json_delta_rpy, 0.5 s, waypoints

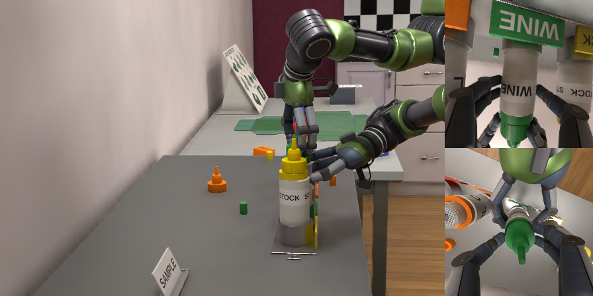R 442 6 163, -1 3 -100, -42 91 4, 41, tips 0 -29 145, 12 29 147, -12 29 147. L 436 8 102, 91 16 -37, -17 99 0, 50, tips 0 33 145, 12 -34 147, -12 -34 146. Base. Camera 394 1327 483, 15 -96 -23, -99 -14 -3

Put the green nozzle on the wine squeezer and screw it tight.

{"right": {"position": {"x": 0.8, "y": 1.8, "z": 0.1}, "rotation": {"roll": -0.3, "pitch": 0.4, "yaw": 57.0}, "grip": 0.39, "thumb": {"thumb_x": 0.0, "thumb_y": -4.3, "thumb_z": -0.1}, "index": {"index_x": 0.0, "index_y": 3.9, "index_z": 0.0}, "middle": {"middle_x": 0.0, "middle_y": 2.9, "middle_z": 0.0}}, "left": {"position": {"x": -0.8, "y": 1.9, "z": 0.0}, "rotation": {"roll": 0.0, "pitch": 0.3, "yaw": -14.7}, "grip": 0.28, "thumb": {"thumb_x": 0.0, "thumb_y": -13.2, "thumb_z": -3.2}, "index": {"index_x": 0.0, "index_y": 11.2, "index_z": -1.8}, "middle": {"middle_x": 0.0, "middle_y": 11.4, "middle_z": -2.3}}, "base": {"forward": -0.1, "left": 0.2, "turn_left": 0.0}}
